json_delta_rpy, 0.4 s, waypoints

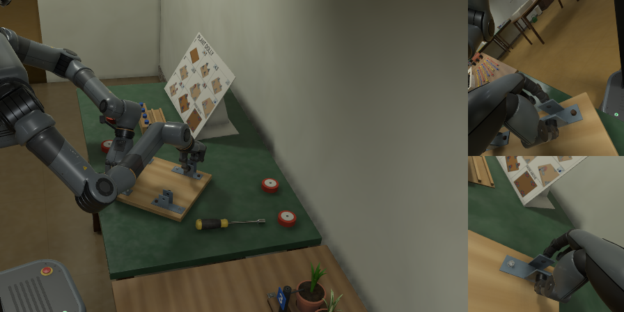R 616 -193 866, 0 1 -100, 91 42 1, 19, tips 15 22 123, 26 72 124, 6 44 64, -13 42 57. L 358 -146 866, -1 -1 -100, 63 78 -1, 21, tips 16 -20 123, 26 -69 125, 6 -45 63, -14 -43 57. Base. Camera -149 -1535 2022, 47 67 -58, 85 -52 9

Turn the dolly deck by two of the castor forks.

{"right": {"position": {"x": 5.6, "y": 39.3, "z": 1.9}, "rotation": {"roll": 0.2, "pitch": -0.7, "yaw": 17.5}, "grip": 0.04, "thumb": {"thumb_x": 6.9, "thumb_y": 41.5, "thumb_z": -16.9}, "index": {"index_x": -3.0, "index_y": -40.3, "index_z": -19.0}, "middle": {"middle_x": 0.0, "middle_y": 0.0, "middle_z": -0.1}, "ring": {"ring_x": 0.1, "ring_y": 0.0, "ring_z": -0.1}}, "left": {"position": {"x": 8.3, "y": -39.3, "z": 1.9}, "rotation": {"roll": -0.5, "pitch": -0.4, "yaw": 16.4}, "grip": 0.06, "thumb": {"thumb_x": 6.0, "thumb_y": -40.3, "thumb_z": -15.8}, "index": {"index_x": -3.0, "index_y": 41.0, "index_z": -20.9}, "middle": {"middle_x": 0.0, "middle_y": 0.0, "middle_z": -0.1}, "ring": {"ring_x": 0.2, "ring_y": 0.8, "ring_z": 0.4}}}
